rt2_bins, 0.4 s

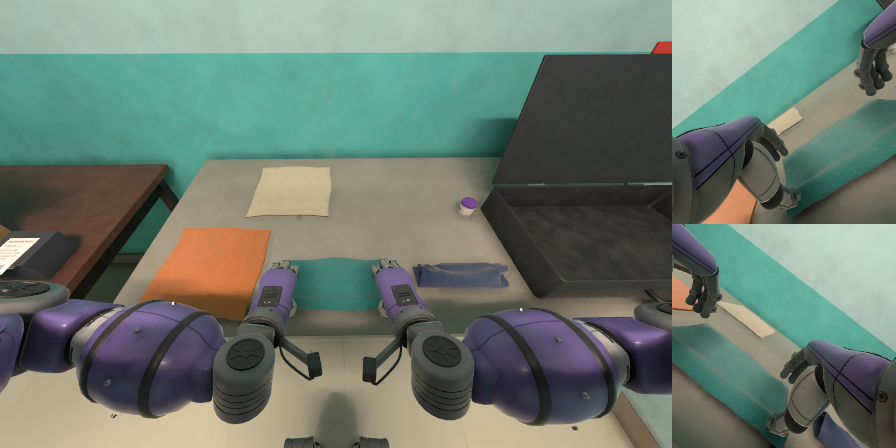R 373 -94 57, 38 3 -92, 92 10 38, 56, tips 15 12 125, 21 82 125, 4 82 125, -12 83 122. L 372 95 57, 38 0 -92, -92 0 -38, 50, tips 15 -15 124, 21 -79 125, 4 -79 125, -13 -80 122. Base. Head 0 49. Camera 161 0 519, 66 0 -75, 0 -100 0

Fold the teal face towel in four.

0 138 137 144 124 149 179 107 128 128 128 128 128 128 128 128 128 128 128 128 142 147 143 128 149 128 123 128 128 128 128 128 128 128 128 128 128 128 128 128 128 128 128 128
